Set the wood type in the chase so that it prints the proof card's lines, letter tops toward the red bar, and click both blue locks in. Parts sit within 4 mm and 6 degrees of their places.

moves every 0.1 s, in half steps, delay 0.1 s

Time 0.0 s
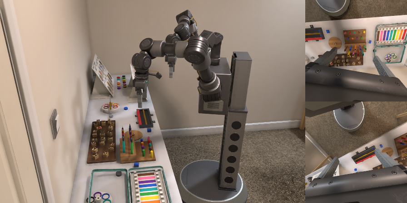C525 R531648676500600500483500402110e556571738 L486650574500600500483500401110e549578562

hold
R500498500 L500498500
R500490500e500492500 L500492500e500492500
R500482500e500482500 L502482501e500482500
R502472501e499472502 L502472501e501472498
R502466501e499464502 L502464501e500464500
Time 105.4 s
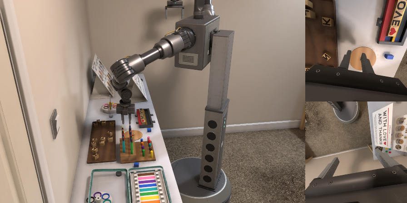C525 R543579797500600500401500489110e604515812 L453713628501600506600500494031e463606576

L407506421493514502500e501480492
L408510419495516502500e496486501
L410510424495516502500
L417512428495514502500
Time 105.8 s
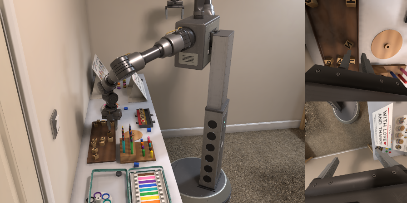C525 R542579797500600500401500489110e604515812 L434715611501600503599500483031e462603575

L435516445495510502500
L458522464496506501500
L481520483
L494512494
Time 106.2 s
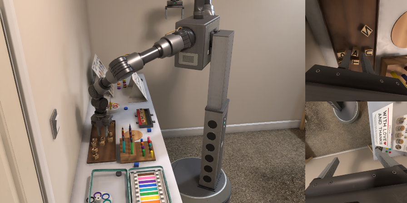C525 R542579798500600500401500489110e604515812 L424719603501600500598499478031e460606579

hold
L500500500
hold
hold
L502512501500502500500
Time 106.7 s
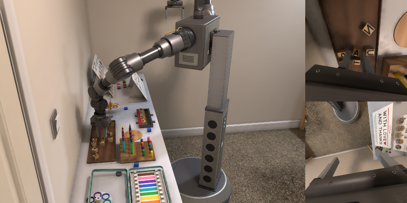C525 R543579798500600500401500489110e604515812 L424719603500600500598500478031e460606579

L503524499500504500500
L503530499500504500500
L500526500
L502518501
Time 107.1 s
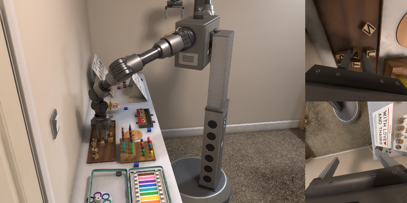C525 R543579798500600500401500489110e604515812 L424724603500600500597500476031e460609581

L502508501500500500469
hold
hold
hold
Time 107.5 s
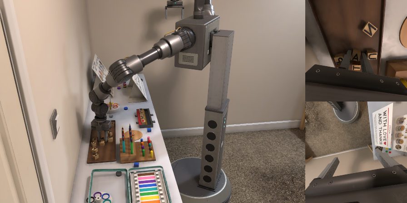C525 R543579798500600500401500489110e604515812 L424726603500600500597500476022e460610582

L498496499
L500476500
L502454505500498500500
L519446526500484500500
